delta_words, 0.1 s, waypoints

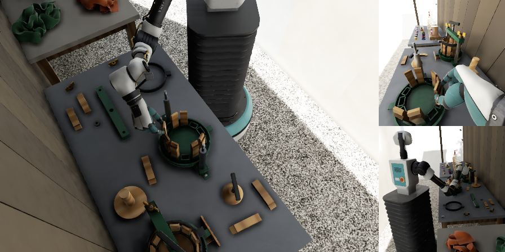R -112 941 516, 56 83 -1, 3 -3 -100, 13, tips 15 27 124, 15 64 125, 7 44 63, -10 42 56, -22 41 51. Base. Camera 1104, -1 87 48, 100 1 0

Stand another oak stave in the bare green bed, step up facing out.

R down 12 cw 1 close 13t501513497i502487496m500500500r500500500l500500500 B500500499
